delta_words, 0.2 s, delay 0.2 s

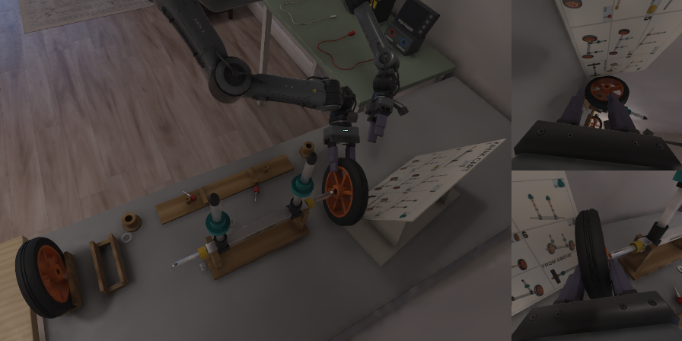R 289 734 482, 3 46 -89, -97 -19 -13, 44. L 437 768 639, -27 27 -93, 0 -96 -28, 44. Base. Camera 885, 4 84 54, 100 -4 0

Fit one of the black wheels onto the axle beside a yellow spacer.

R left 9 down 4 away 1 ccw 2 tipright 1 close 10 L right 0 B500500500
